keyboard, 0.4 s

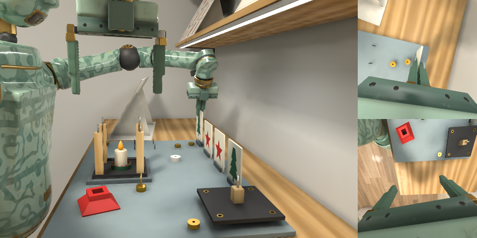R -91 30 428, -1 100 1, 95 1 32, 110. L 86 176 1098, -5 93 37, 99 -1 15, 3. Base. Camera 322, 0 18 98, 100 -2 0

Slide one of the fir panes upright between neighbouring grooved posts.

L> a69 r33 s36 x3
